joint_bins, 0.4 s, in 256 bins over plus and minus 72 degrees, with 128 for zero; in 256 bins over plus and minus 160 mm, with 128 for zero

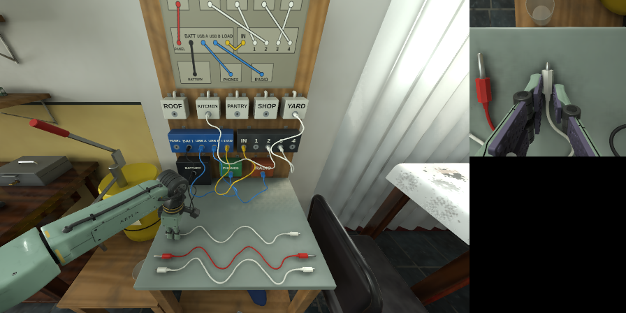R joints -88 101 93 123 -89 -87 -125, 587 225 22, 0 17 -99, 100 0 0, 13. Torso joints 608. Base. Head 0 33. Camera 245 0 578, 84 0 -54, 0 -100 0

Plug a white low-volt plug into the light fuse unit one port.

129 131 122 128 123 124 129 0 128 128 128 128 128 128
